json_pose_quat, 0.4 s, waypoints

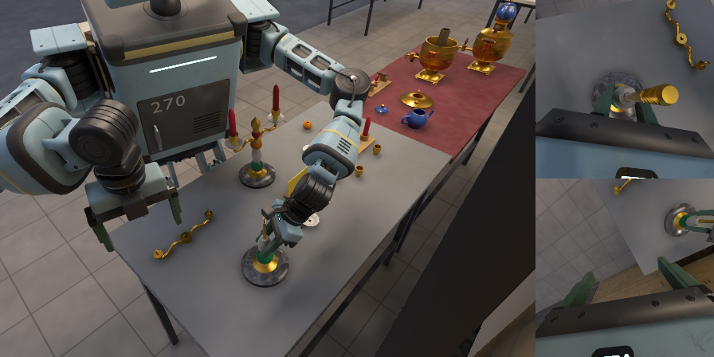R 499 -224 1097, -1 -1 -100, 0 100 -1, 110. L 482 26 852, -17 -54 -82, -96 27 2, 35. Base. Camera 932 -219 1565, -64 37 -68, 50 87 0
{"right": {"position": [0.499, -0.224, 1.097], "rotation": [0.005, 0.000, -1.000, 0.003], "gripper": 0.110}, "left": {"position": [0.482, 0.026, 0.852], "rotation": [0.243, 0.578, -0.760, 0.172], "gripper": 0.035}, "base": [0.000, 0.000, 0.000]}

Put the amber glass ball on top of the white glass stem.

{"right": {"rotation": [0.000, 0.000, -1.000, -0.001]}, "left": {"position": [0.481, 0.026, 0.850], "rotation": [0.242, 0.578, -0.760, 0.172], "gripper": 0.057}}
